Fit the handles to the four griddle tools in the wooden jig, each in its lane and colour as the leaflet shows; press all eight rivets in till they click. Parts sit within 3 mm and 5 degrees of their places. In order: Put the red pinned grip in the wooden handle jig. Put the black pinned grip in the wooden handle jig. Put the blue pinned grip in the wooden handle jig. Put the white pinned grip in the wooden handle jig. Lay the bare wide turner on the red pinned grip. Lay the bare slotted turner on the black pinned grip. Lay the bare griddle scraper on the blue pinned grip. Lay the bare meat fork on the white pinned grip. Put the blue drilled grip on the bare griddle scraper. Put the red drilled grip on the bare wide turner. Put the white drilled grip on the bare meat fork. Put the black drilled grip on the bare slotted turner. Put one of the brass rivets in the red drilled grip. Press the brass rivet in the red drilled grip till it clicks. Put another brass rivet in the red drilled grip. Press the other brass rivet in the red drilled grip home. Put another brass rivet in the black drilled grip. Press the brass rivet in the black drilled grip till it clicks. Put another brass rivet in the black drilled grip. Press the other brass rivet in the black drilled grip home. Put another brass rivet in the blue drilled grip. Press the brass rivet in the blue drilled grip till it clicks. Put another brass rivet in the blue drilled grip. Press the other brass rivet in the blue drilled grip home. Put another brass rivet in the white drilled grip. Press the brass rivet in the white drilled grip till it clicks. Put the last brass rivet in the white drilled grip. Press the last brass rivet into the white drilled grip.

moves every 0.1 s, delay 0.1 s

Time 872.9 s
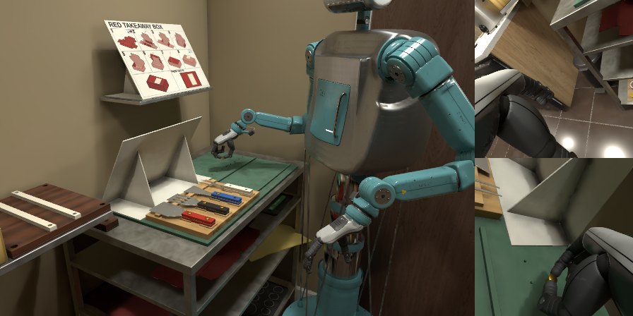C519 R484625611492600499402492482002t518534606i518557608m506544565e582585614 L558636440500600500597500526096t515512623i521394624m504394625e652570451

R508499447504499501500e503502492
R508500447504499501500e499502491
R507500446504500501500e493502493
R508500447504500500500e488502494
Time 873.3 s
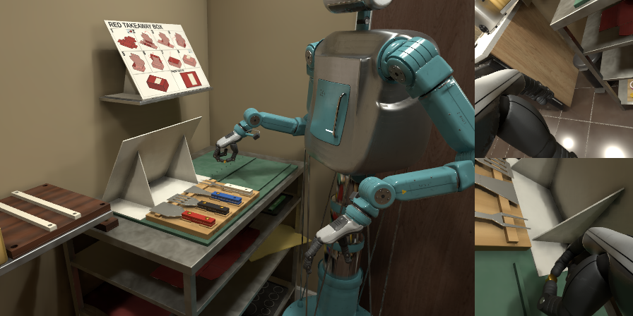C519 R487621587491599506402492481002t518534606i518557608m506544565e583586611 L558636440500600500597500526096t515512623i521394624m504394625e652570451

R508500447504500500500e483502493
R508500447504500501500e478501491
R508500447504499501500e474501488
R508501447504499500500e470500484
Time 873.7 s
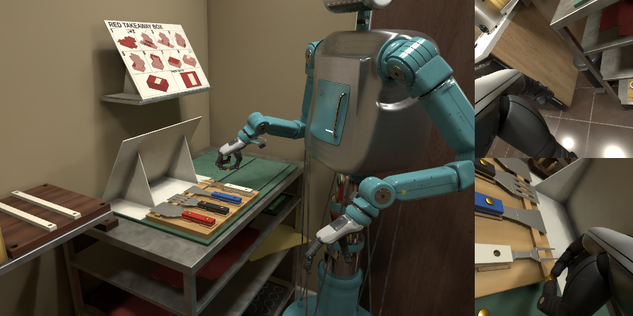C519 R491621565490599513402492481002t518534606i518557608m506544565e577587607 L558636440500600500597500526096t515512623i521394624m504394625e652570451

R508501447504500500500e467498480
R508501447504500501500e466496476
R508504448504500501500e469495471
R507508452503500500500e479496465
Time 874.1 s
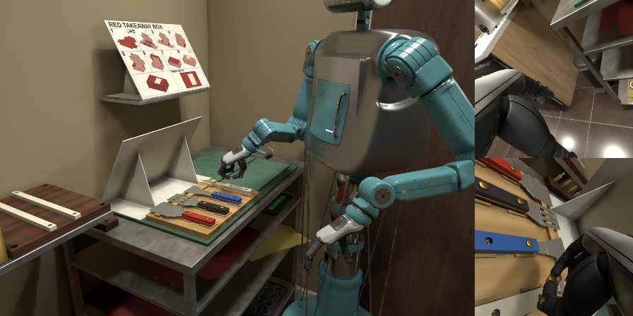C519 R494621542488597520402492481002t518534606i518557608m506544565e563586599 L558636440500600500597500526096t515512623i521394624m504394625e652570451

R506512462502499500500e492497468
R505513474501499500500e499498477
R503509487
hold
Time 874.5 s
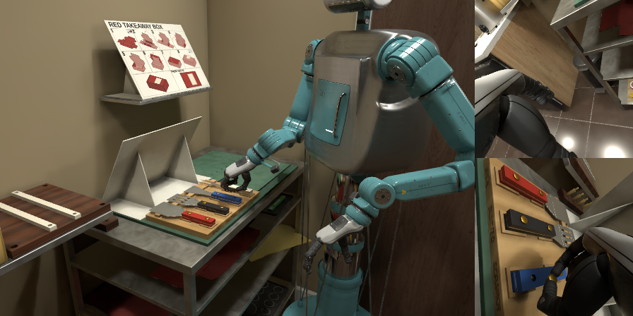C519 R497626526488596524402493480002t518534606i518557608m506544565e558585586 L558636440500600500597500526096t515512623i521394624m504394625e652570451

hold
hold
R500504500
R499508499501501499500
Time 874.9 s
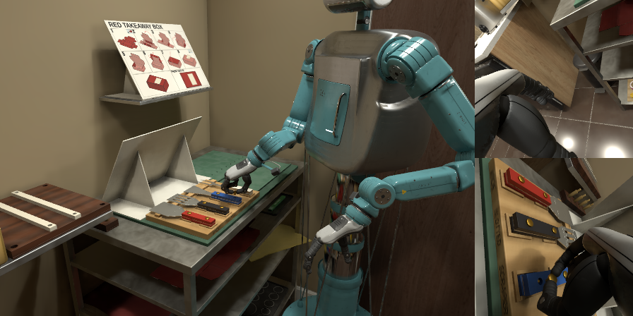C519 R497627525488596523402492480002t518534606i518557608m506544565e558585585 L558636440500600500597500526096t515512623i521394624m504394625e652570451

R499506499
R500502499
hold
hold
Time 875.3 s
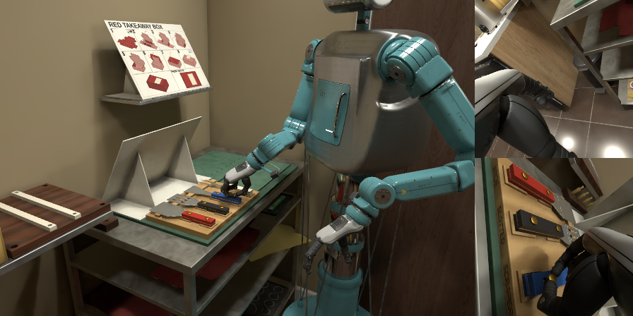C519 R497629524489596525402494481002t518534606i518557608m506544565e558584584 L558636440500600500597500526096t515512623i521394624m504394625e652570451

R500501500500499501500
R500502499
hold
hold
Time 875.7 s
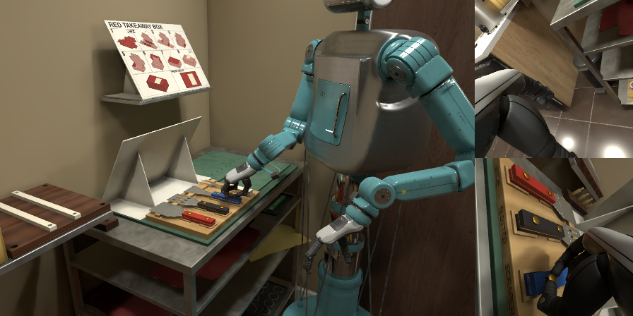C519 R497630524488596524402493480002t518534606i518557608m506544565e558584584 L558636440500600500597500526096t515512623i521394624m504394625e652570451

R500500499
R500501499
R500501499496500500500
R500500500491500499500
R500500501488500498500
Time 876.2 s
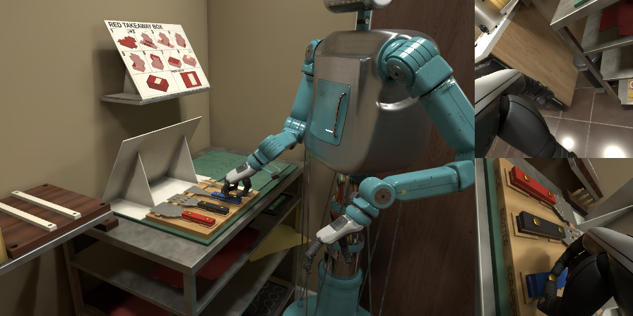C519 R497630523488597520402492480002t518534606i518557608m506544565e559585585 L558636440500600500597500526096t515512623i521394624m504394625e652570451

R499501503486500497500
R499502502487500497500
R500502502491500498500
R500501501495500500500
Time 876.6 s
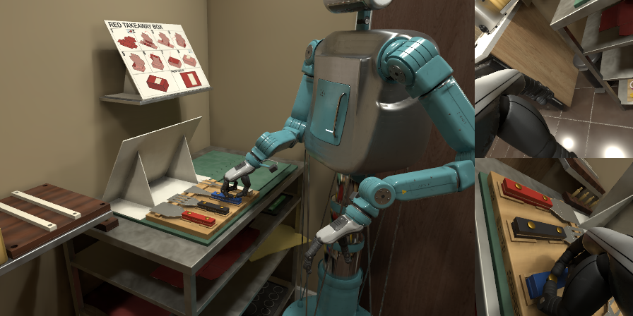C519 R497630524492600502402493482002t518534606i518557608m506544565e561586591 L558636440500600500597500526096t515512623i521394624m504394625e652570451

R500500500
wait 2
Rt500501499i501498499
Rt500500501i500499500
Rt500499500i500501500
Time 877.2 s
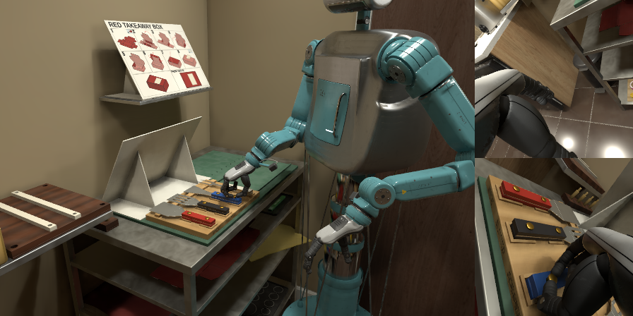C519 R497630524492600499402492482002t518534606i518557608m506544565e562586593 L558636440500600500597500526096t515512623i521394624m504394625e652570451

Rt500498500i499502500
Rt500497499i500502499
Rt500497500i500503500
Rt499495501i499506500m500500504
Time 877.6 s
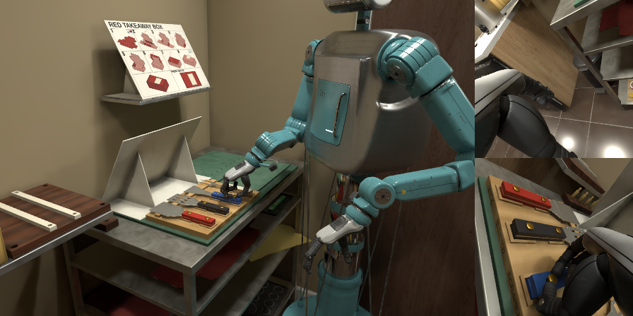C519 R497630524492600499402492482005t518532606i518560608m506544565e562586593 L558636440500600500597500526096t515512623i521394624m504394625e652570451

Rt499497500m500500506
Rm500500506
Rt500499500m500500505
Rm500500504
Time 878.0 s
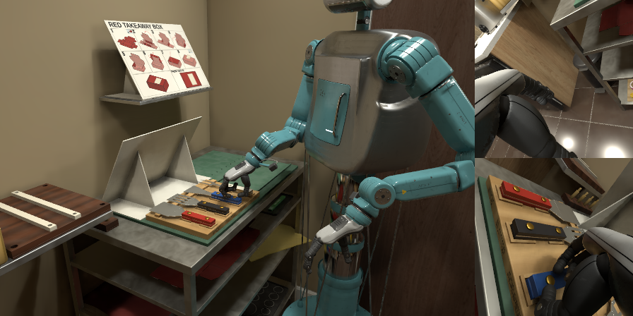C519 R497630524492600499402492482011t517528606i517565608m506543570e562586593 L558636440500600500597500526096t515512623i521394624m504394625e652570451

Rt500500501
hold
hold
R499494500500500495500
R499488500501500492500t500503500i500497500e484496499
